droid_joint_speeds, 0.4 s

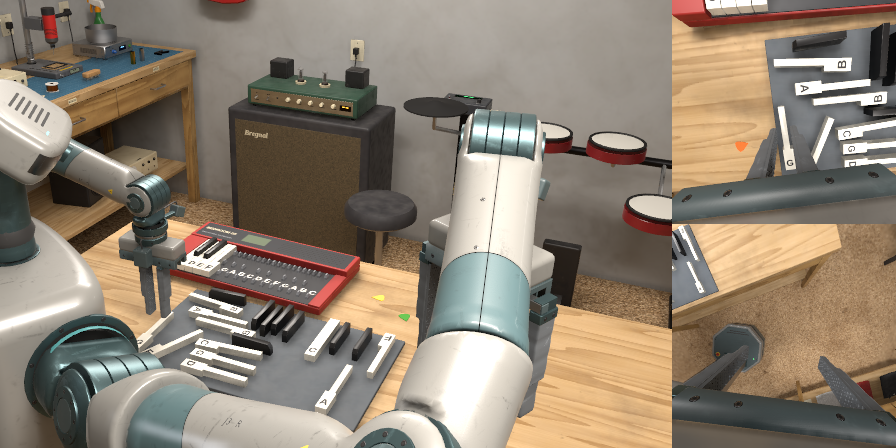R joints 165 72 -128 109 -58 115 -143, 387 -479 1273, 0 0 -100, 0 -100 0, 128. L joints 110 72 -123 136 -96 76 93, 406 363 918, 0 0 -100, 51 -86 0, 24. Torso joints 710. Base. Camera -162 -900 1776, 57 69 -44, 78 -63 2

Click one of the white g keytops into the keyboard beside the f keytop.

[0.00, 0.00, 0.00, -0.01, 0.00, 0.00, 0.00, 0.00, 0.04, 0.00, -0.04, 0.00, 0.01, -0.01, 0.00, 0.81, -0.003, 0.000, 0.000, 0.000]
